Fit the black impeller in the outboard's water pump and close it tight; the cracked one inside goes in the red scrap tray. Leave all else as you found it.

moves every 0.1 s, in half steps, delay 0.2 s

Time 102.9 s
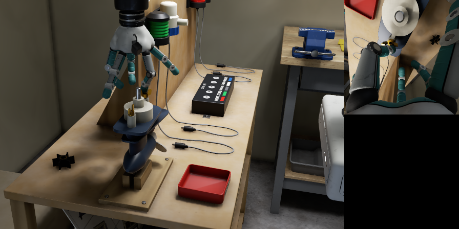C525 R476594501500600500428500569050t500466647i613464629m519526646r481527646l387464629e563489468

R501496486
R501498488
R501498482500492500500
R501498476500484500500
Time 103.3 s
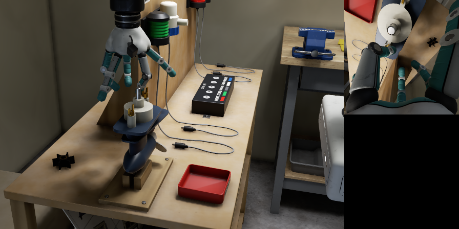C525 R475593497500600500428500569050t500467647i613464629m519526646r481527646l387464629e563489466

R507498472500482500500
R515496471500482500500
R523496477500480502500
R529498485498480502500
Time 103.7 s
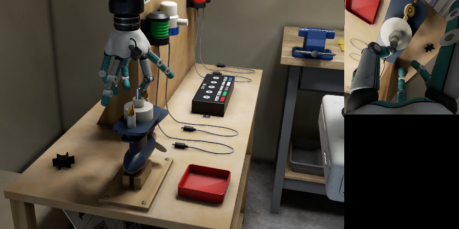C525 R476593491500600500420500560050t500467647i613464629m519526646r481527646l387464629e564487464

R532496497498482500500
R530496509500482498500
R527498517500482500500
R523498521500482500500
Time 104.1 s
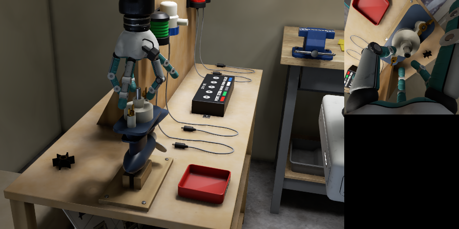C525 R482593490500600500412500547050t500467647i613464629m519526646r481527646l387464629e569485463

R515496515
R506498506
R502500500500500500500
hold
